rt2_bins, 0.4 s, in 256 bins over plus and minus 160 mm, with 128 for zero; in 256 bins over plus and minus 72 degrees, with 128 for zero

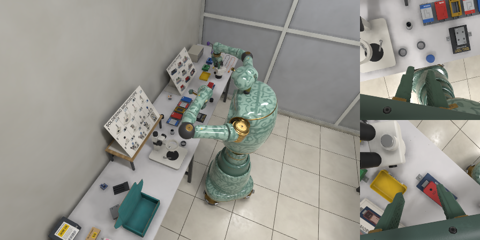R 351 -686 218, -9 -10 -99, -73 68 0, 56. L 359 70 354, 26 -14 -96, -51 -86 -1, 22. Base. Camera 143 1116 1443, 20 -63 -75, -95 -31 1

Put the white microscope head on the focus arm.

0 128 128 128 128 128 128 124 128 128 128 128 128 128 205 124 117 126
